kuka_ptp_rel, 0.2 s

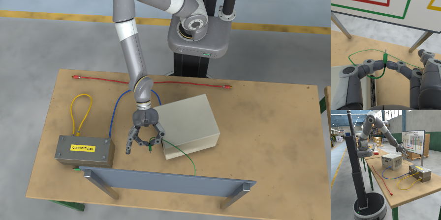R joints 69 42 54 127 -6 -10 51, 642 -93 1100, 70 22 -68, 30 -95 0, 4, tips 0 -16 159, 30 93 176, 0 11 161, -30 94 176. Torso joints 918. Base. Camera 1023 94 2408, -39 -10 -91, -19 98 -3

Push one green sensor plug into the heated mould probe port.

PTP_REL {A1 4.49, A2 0.81, A3 0.01, A4 0.11, A5 -1.11, A6 0.22, A7 -0.81}
GRIP(0.0)
